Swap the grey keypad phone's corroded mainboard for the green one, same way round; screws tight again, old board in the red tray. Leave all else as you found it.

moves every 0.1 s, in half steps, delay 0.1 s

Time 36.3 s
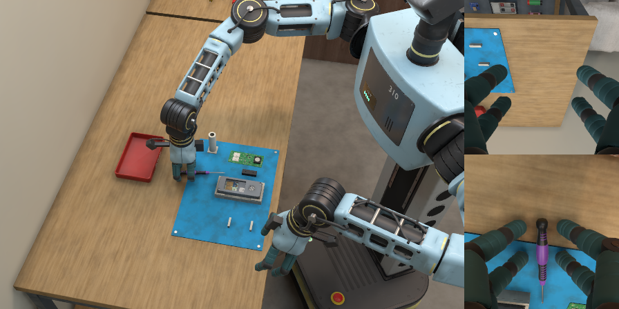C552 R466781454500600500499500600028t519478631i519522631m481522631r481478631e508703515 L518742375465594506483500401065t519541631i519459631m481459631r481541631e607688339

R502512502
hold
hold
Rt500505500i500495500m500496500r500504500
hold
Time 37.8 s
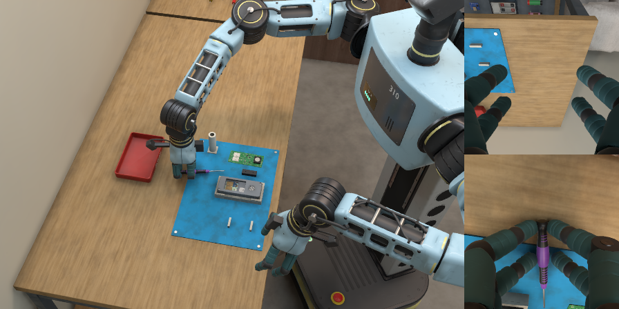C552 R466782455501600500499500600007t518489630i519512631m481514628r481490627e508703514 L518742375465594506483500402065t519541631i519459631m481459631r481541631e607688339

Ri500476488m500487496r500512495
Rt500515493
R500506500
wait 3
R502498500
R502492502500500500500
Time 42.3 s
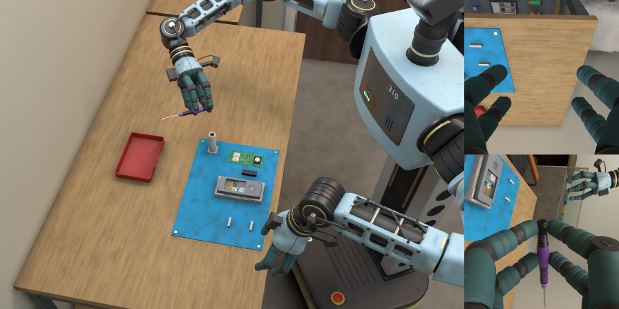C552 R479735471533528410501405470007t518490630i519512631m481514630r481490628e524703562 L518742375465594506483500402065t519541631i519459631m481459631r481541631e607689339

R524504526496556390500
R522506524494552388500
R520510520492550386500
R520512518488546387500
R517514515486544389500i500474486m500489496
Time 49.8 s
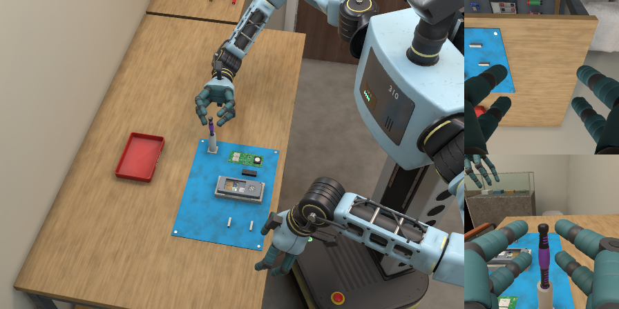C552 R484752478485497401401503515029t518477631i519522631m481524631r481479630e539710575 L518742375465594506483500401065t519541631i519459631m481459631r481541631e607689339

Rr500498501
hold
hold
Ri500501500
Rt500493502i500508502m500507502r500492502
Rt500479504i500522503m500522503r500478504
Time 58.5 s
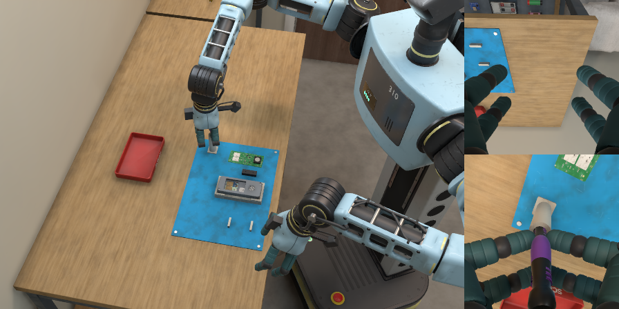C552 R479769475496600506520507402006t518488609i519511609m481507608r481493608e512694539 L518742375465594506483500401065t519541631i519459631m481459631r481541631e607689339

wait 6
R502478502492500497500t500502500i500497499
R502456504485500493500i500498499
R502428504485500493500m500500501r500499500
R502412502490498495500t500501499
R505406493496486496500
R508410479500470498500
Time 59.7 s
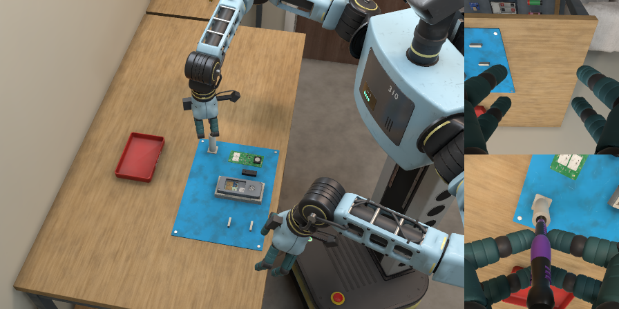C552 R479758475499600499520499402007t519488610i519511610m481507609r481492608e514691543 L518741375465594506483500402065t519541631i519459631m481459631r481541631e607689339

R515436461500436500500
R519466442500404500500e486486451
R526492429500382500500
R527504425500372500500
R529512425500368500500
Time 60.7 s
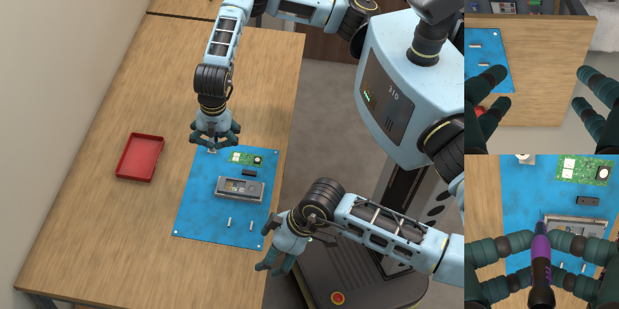C552 R488752451501600500599499511007t519488609i519511610m481507609r481492608e509692523 L518742375465594506483500401065t519541631i519459631m481459631r481541631e607689339

R529534447500372500500
R528532451500380500500
R525528460498400500500
R519524470498422500500
R513524483498450500500
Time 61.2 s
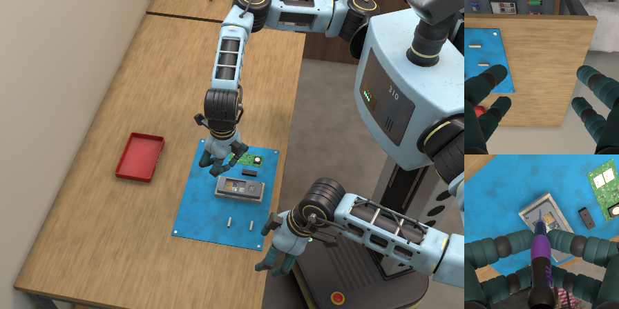C552 R493759440501600501559498581007t519488609i519511610m481507609r481492608e508695514 L518742375465594506483500401065t519541631i519459631m481459631r481541631e607689339

R507528491
R504526498
R502524502
R502520502
R500518504
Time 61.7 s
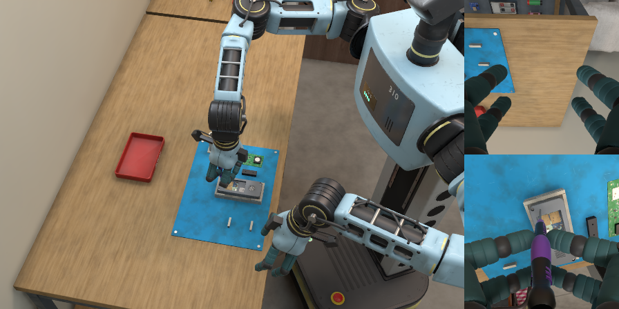C552 R495764438501600501545498589006t519488609i519511609m481507609r481492608e508698513 L518742375465594506483500401065t519541631i519459631m481459631r481541631e607689339

hold
R500508502
hold
R502502502
hold
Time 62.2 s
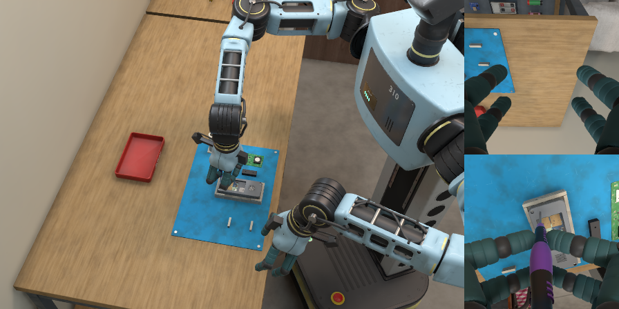C552 R495766438501600501545499589006t519488609i519510609m481507609r481492608e508699513 L518742375465594506483500401065t519541631i519459631m481459631r481541631e607689339

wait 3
Rt500503498i500494496m500496496r500505497
Rt500508495i500488491m500490491r500510492
Rt500511491i500483485m500485486r500515487
Rt500511491i500483484
Rt500511492i500483485r500514488
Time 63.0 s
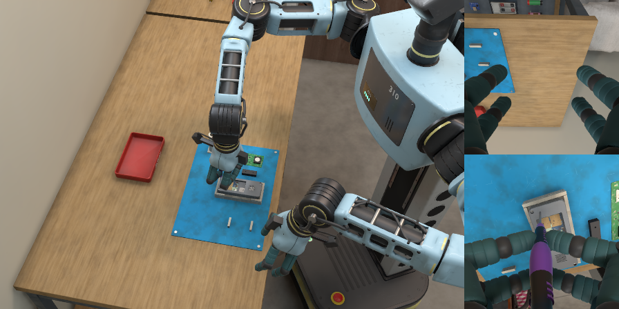C552 R495766438501600501545499589003t519490608i519509608m481505606r481495606e508699513 L518742375465594506483500401065t519541631i519459631m481459631r481541631e607689339

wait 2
R500500502
R500492500
R500484498
R497482492
R497484486
R497490488
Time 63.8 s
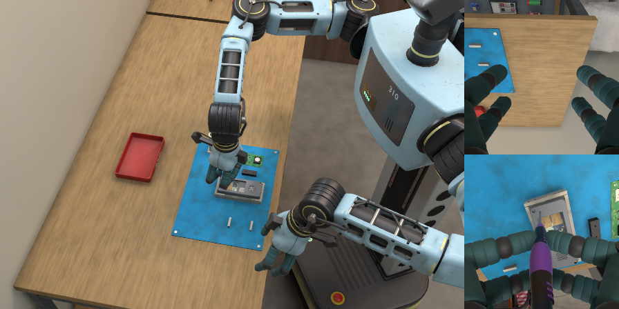C552 R494764438501600501546499589003t519490608i519509608m481505606r481495606e508698511 L518742375465594506483500401065t519541631i519459631m481459631r481541631e607689339

hold
hold
hold
hold
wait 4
R498498504500516500500
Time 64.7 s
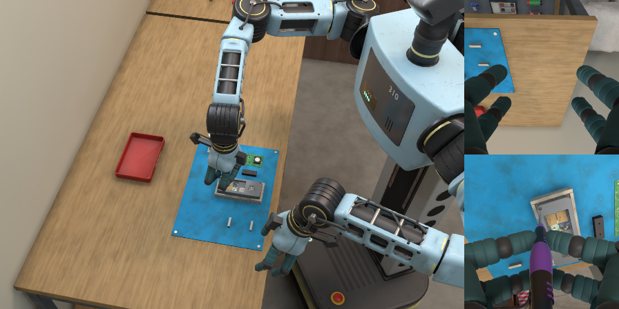C552 R494763436501600501546499589003t519490608i519509608m481505606r481495606e508698510 L518742375465594506483500401065t519541631i519459631m481459631r481541631e607689339

R496498504500534500500
R492498505500560500500
R490500503500582500500
R486500503500606500500
R484500505500622500500
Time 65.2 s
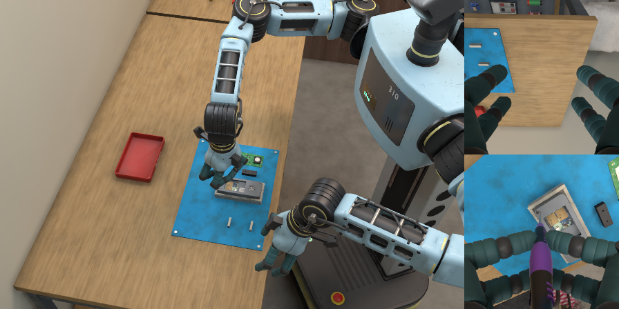C552 R492763436502600501578498563003t519490608i519509608m481505606r481495606e508698510 L518742375465594506483500401065t519541631i519459631m481459631r481541631e607689339

R484498505500630500500
R484498505500634500500
R484498505500636500500e502488500
R484500505500638500500
R484500505500638502500
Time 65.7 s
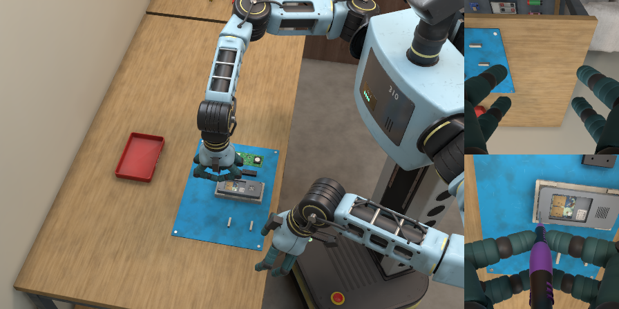C552 R488763437501600499597498476003t519490608i519509608m481505606r481495606e509696511 L518742375465594506483500401065t519541631i519459631m481459631r481541631e607689339

R484498503498636502500
R484498505498632502500
R484498505498628500500
R486498505498612500500
R490500505500592500500
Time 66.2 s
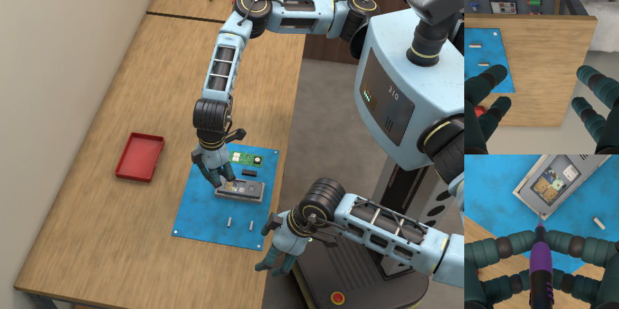C552 R485763437499600498541498409003t519490608i519509608m481505606r481495606e509695511 L518742375465594506483500401065t519541631i519459631m481459631r481541631e607689339

R494500505500566500500
R496500502500544500500
R498498502500524500500
hold
R502498502500504500500
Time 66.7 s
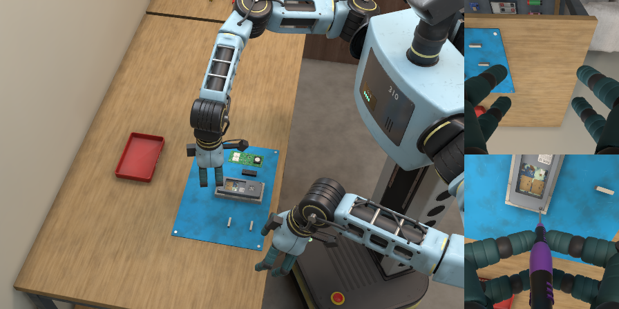C552 R484763438499600498510498400003t519490608i519509608m481505606r481495606e509694510 L518742375465594506483500401065t519541631i519459631m481459631r481541631e607689339

hold
hold
hold
R502504504
R504510504
R504512504
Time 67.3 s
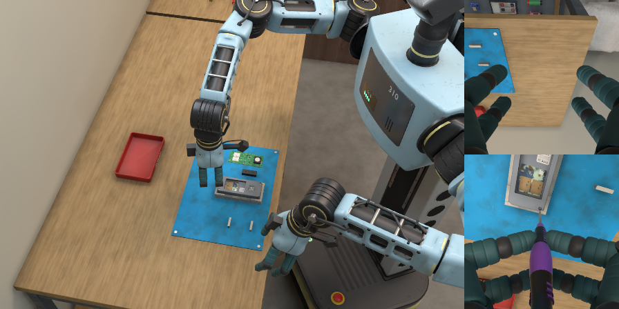C552 R484764438499600498509498400003t519490608i519509608m481505606r481495606e509694510 L518742375465594506483500401065t519541631i519459631m481459631r481541631e607689339

R504510502
R502508502
R502506502
R502508502
R502508502
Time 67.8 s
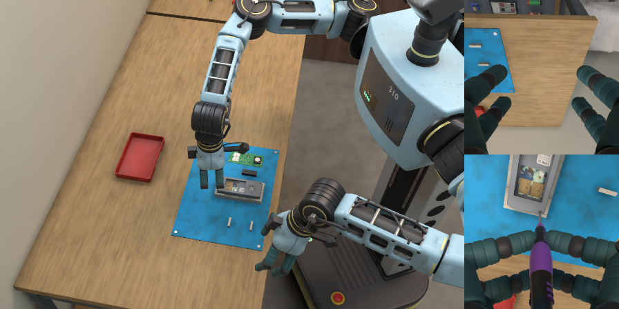C552 R484766438499600498509498400003t519490608i519509608m481505606r481495606e509695510 L518742375465594506483500401065t519541631i519459631m481459631r481541631e607689339

hold
hold
R500500504
R500496504
hold
R500498502
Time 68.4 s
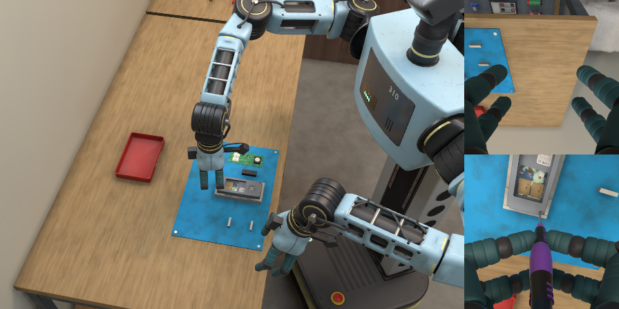C552 R484766438499600498509498400003t519490608i519509608m481505606r481495606e509695510 L518742375465594506483500401065t519541631i519459631m481459631r481541631e607689339

R500502502
R502506502
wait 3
R500500502
R502496502
hold
R502498502
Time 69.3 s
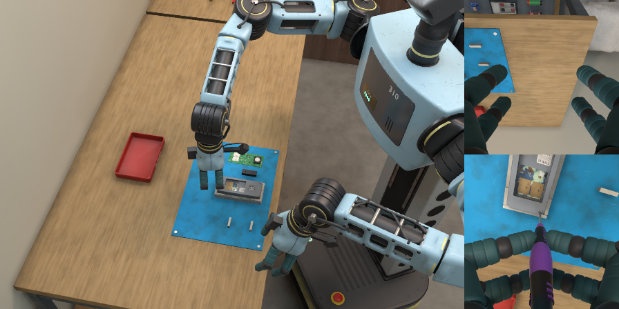C552 R484766438499600498509499400003t519490608i519509608m481505606r481495606e509696510 L518742375465594506483500401065t519541631i519459631m481459631r481541631e607689339

R502502502
R502506502
hold
hold
hold
R504504496500452500500
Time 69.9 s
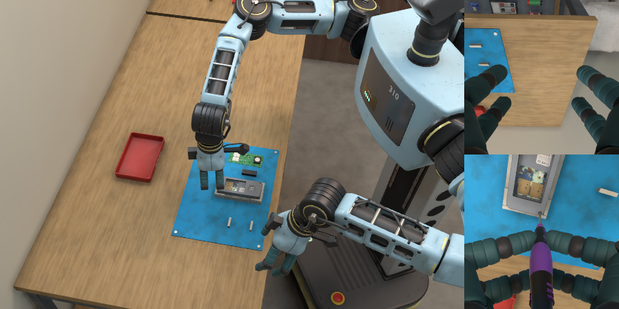C552 R484766437499600498509498400003t519490608i519509608m481505606r481495606e509696510 L518742375465594506483500401065t519541631i519459631m481459631r481541631e607689339

R507504487498404500500
R511504483498364500500
R515504483498348500500
R521504486500342500500
R523504490500340500500
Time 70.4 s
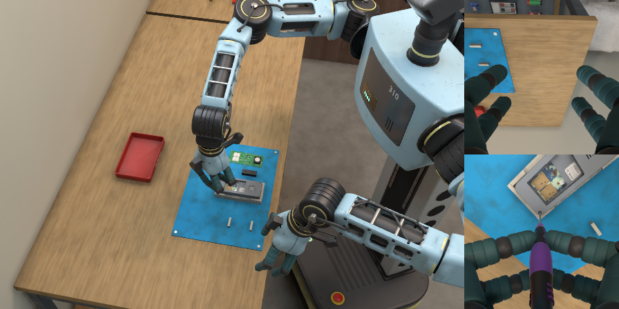C552 R486766434501600498579498439003t519490608i519509608m481505606r481495606e509698508 L518742375465594506483500401065t519541631i519459631m481459631r481541631e607689339

R526504496500340500500e501504494
R526504502498342500500
R527504508498342500500
R523504512498342500500
R522504516500340500500
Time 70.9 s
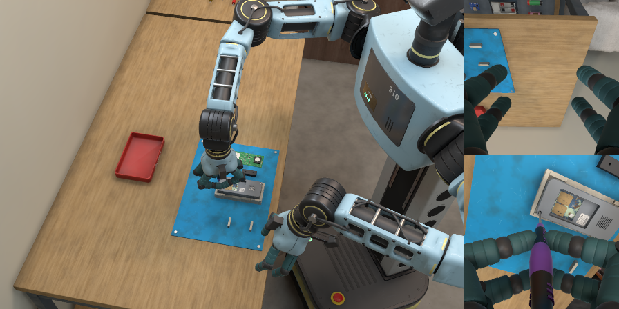C552 R491766434502600499591498542003t519490608i519509608m481505606r481495606e509699508 L518742375465594506483500401065t519541631i519459631m481459631r481541631e607689339

R518504520500340500500
R514504525500340500500
R508504527500342498500
R502504528500342498500
R499504528500342498500
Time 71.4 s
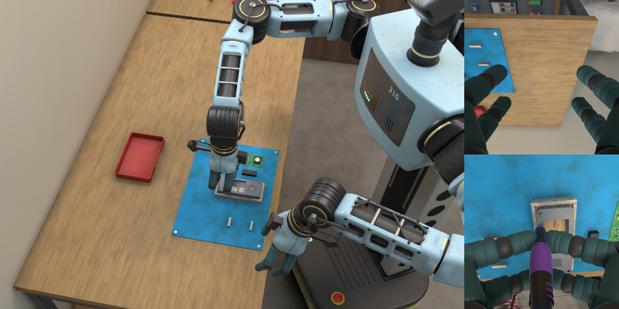C552 R494766438501600502504498600003t519490608i519509608m481505606r481495606e508700512 L518742375465594506483500402065t519541631i519459631m481459631r481541631e607689339

R492504527500342500500e497502516
R488504525500340500500e500498518
R484504520500340500500
R479504516500340500500
R477504512502342500500
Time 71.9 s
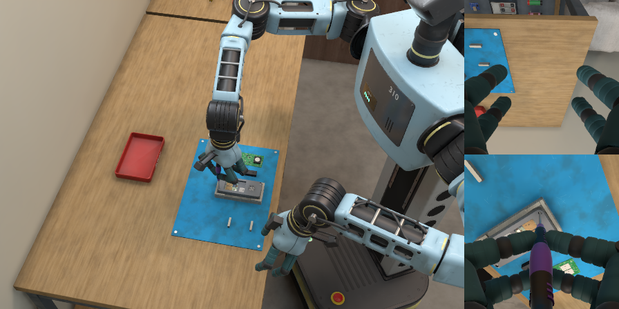C552 R491766442498600502413498549003t519490608i519509608m481505606r481495606e508700516 L518742375465594506483500401065t519541631i519459631m481459631r481541631e607689339

R476504506502342500500
R476504500502342500500
R478504496502342500500
R479504490500340500500
R483504487500348500500e501502486
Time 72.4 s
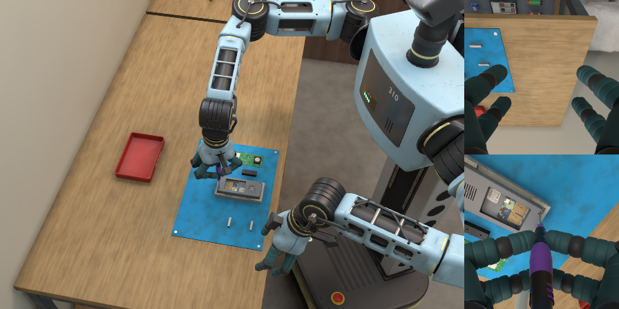C552 R486766442497600500417498445003t519490608i519509608m481505606r481495606e508702515 L518742375465594506483500401065t519541631i519459631m481459631r481541631e607689339

R489504491500390500500e501502486 Le498492500
R493504495500438500500
hold
hold
hold
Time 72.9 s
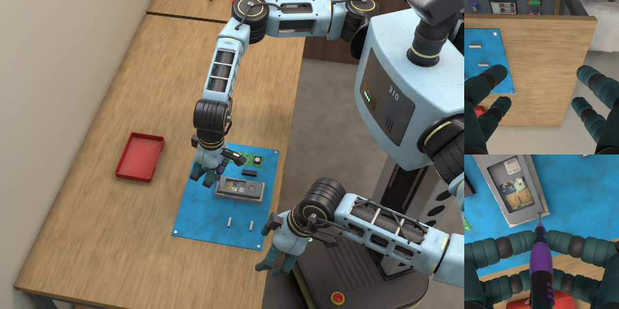C552 R485766440498600499452498412003t519490608i519509608m481505606r481495606e508702514 L518742375465594506483500401065t519541631i519459631m481459631r481541631e607689339

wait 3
R502496504
R502490504500502502500
R503488506500512502500
R505490508500532500500
R511492511500570500500
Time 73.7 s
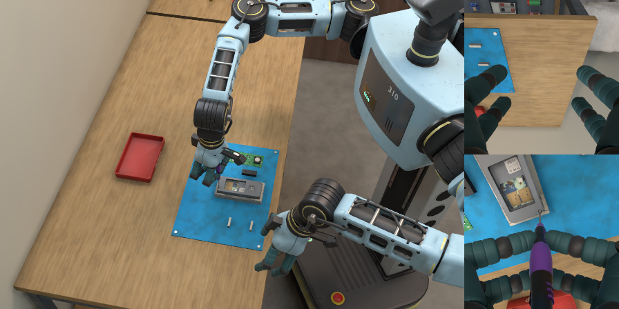C552 R485765441497600499447498415003t519490608i519509608m481505606r481495606e508701515 L518742375465594506483500402065t519541631i519459631m481459631r481541631e607689339

R515494515500610500500
R518496517500636500500
R521496514500648500500
R523496508500652500500t500511493i500483484r500513489
R524494504500654500500e502488498
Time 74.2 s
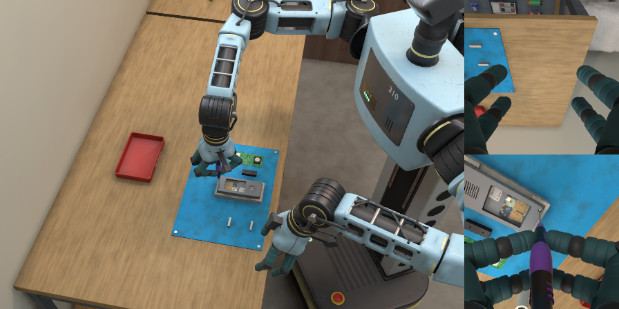C552 R488764443497600501401498486003t519490608i519509608m481505606r481495606e508700516 L518742375465594506483500401065t519541631i519459631m481459631r481541631e607689339

R526494498500654500500
R524494494500656500500
R521494488500654500500
R519496484500654500500
R515498483500654500500
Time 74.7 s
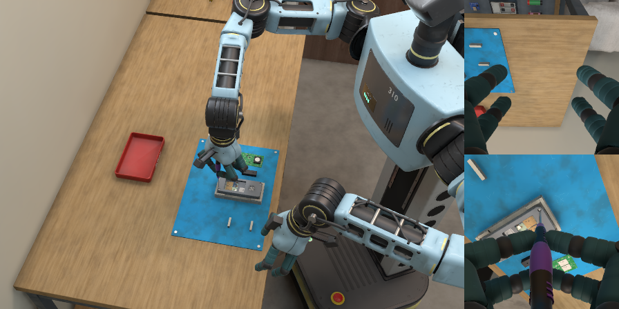C552 R492763441500600503440498580003t519490608i519509608m481505606r481495606e508698514 L518742375465594506483500401065t519541631i519459631m481459631r481541631e607689339

R510498479500656500500
R504498480500656500500
R498498478500654500500
R494500478498654500500e502490478
R490500481498654502500e502490480
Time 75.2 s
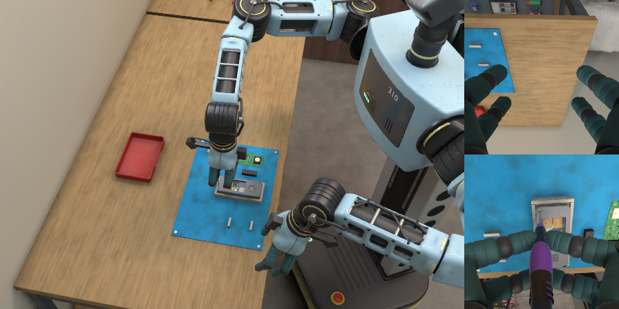C552 R493763436502600501542498591003t519490608i519509608m481505606r481495606e509698510 L518742375465594506483500401065t519541631i519459631m481459631r481541631e607689339

R485498485500654502500
R481498490500654500500
R477498494500654500500
R478498498500656500500
R478498502500654502500
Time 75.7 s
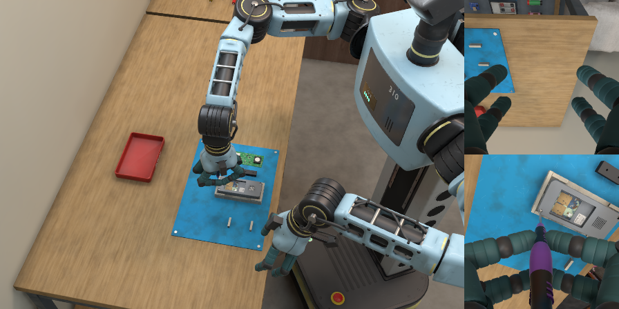C552 R489763434502600499600498506003t519490608i519509608m481505606r481495606e509696508 L518742375465594506483500401065t519541631i519459631m481459631r481541631e607688339

R479498508500654502500
R479500514500654500500
R481500518498656500500
R486500521498656500500e501482510
R490498523500646500500
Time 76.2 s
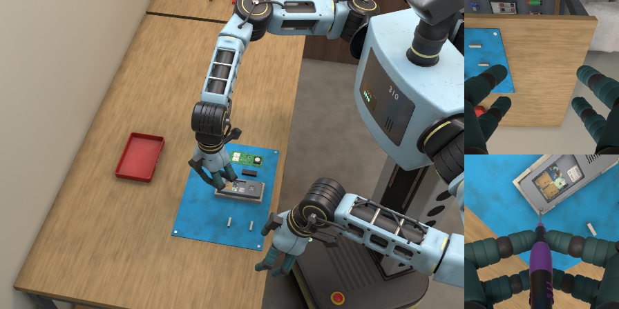C552 R485763436499600497553498415003t519490608i519509608m481505606r481495606e509694509 L518742375465594506483500401065t519541631i519459631m481459631r481541631e607688339

R496498518500606500500
R499498510500560500500
hold
hold
R502500504500502500500
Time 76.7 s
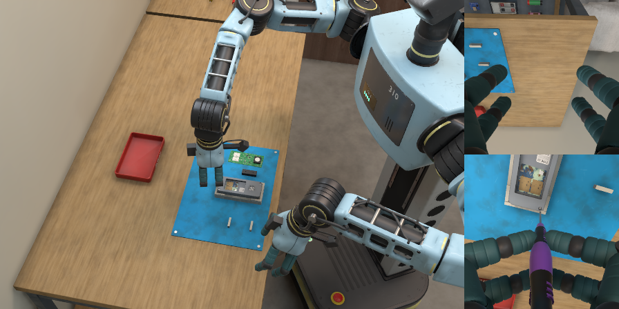C552 R484763437498600498508498400003t519490608i519509608m481505606r481495606e509692510 L518742375465594506483500401065t519541631i519459631m481459631r481541631e607688339

hold
hold
R500498502
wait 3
R502506502
R504510502
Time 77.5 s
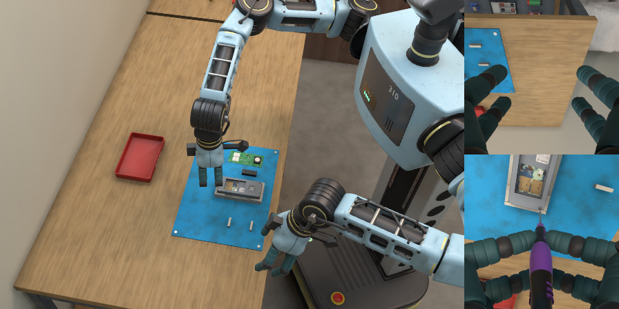C552 R484763438498600498508498400003t519490608i519509608m481505606r481495606e509692510 L518742375465594506483500401065t519541631i519459631m481459631r481541631e607688339

R504514502
R502510502
R502508502
R500506502
R502508502
